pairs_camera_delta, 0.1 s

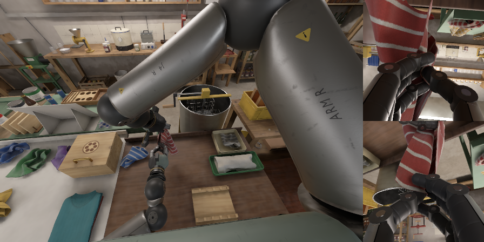R -90 23 563, 16 18 97, -96 -19 19, 0, tips 0 -7 145, 23 -5 144, 0 10 150, -23 -6 144. L -113 142 652, -7 -47 88, -100 6 -5, 0, tips 0 8 146, 23 5 144, 0 -8 149, -23 4 144. Base. Camera 779, 0 -69 -73

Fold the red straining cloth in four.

R: position x=+0 y=+0 z=+0 thumb thumb_x=+0 thumb_y=+11 thumb_z=-5 index index_x=+0 index_y=+1 index_z=+0 middle middle_x=+0 middle_y=-15 middle_z=-6 ring ring_x=+0 ring_y=+1 ring_z=+0 | L: position x=+0 y=+0 z=+0 thumb thumb_x=+0 thumb_y=-13 thumb_z=-6 index index_x=+0 index_y=+1 index_z=+0 middle middle_x=+0 middle_y=+13 middle_z=-5 ring ring_x=+0 ring_y=+1 ring_z=-1 | base forward=+0 left=+0 turn_left=+0.0
